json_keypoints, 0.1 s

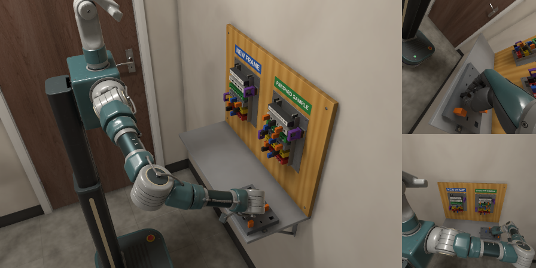R 419 -440 946, 26 2 -97, -5 100 0, 0, tips 15 36 124, 16 56 125, 7 43 70, -10 40 62, -21 39 56. Base. Camera 10 -1183 1974, 26 74 -62, 94 -35 -3
{"arm": {"points": [387.4, -441.7, 1061.8, 419.1, -449.8, 945.9, 418.1, -429.8, 946.0], "thumb": [14.6, 36.3, 124.0], "index": [16.0, 56.5, 125.4], "middle": [6.7, 43.4, 70.1], "ring": [-9.8, 40.2, 62.3], "little": [-20.7, 39.0, 56.3]}, "base": [0.0, 0.0, 0.000]}

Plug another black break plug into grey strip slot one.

{"arm": {"points": [387.3, -441.7, 1062.0, 419.0, -449.9, 946.1, 418.0, -429.9, 946.1], "thumb": [16.6, 54.1, 117.3], "index": [18.7, 39.8, 118.3], "middle": [6.7, 43.4, 67.1], "ring": [-9.8, 40.2, 59.3], "little": [-20.2, 40.0, 54.2]}, "base": [0.1, 0.0, 0.000]}
